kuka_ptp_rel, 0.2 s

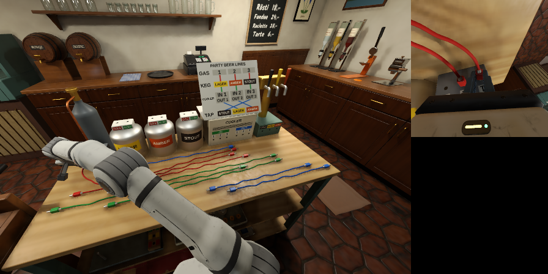R joints -50 56 50 -19 47 61, 633 591 858, 49 20 -85, -4 98 21, 15. Torso joints 350. Base. Camera 8 129 1396, 78 -20 -60, -24 -97 0

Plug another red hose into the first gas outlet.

PTP_REL {A1 0.32, A2 0.89, A3 -1.77, A4 0.47, A5 0.73, A6 -0.80}
GRIP(0.0)
